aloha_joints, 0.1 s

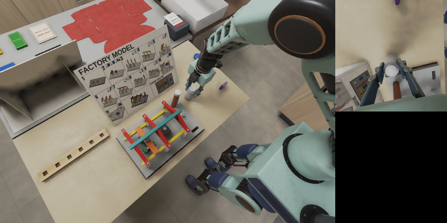R joints -28 52 -34 112 54 34 46, 476 3 70, 0 0 -100, -100 -1 0, 42. Torso joints 455. Base. Camera 283 408 741, 24 -32 -92, -63 -77 10
[-0.496, 0.903, -0.602, 1.960, 0.944, 0.585, 0.798, 0.31, 0.455, 0.000, 0.000, 0.000]

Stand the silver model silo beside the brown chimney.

[-0.507, 0.885, -0.616, 1.967, 0.930, 0.597, 0.809, 0.24, 0.455, 0.000, 0.000, 0.000]
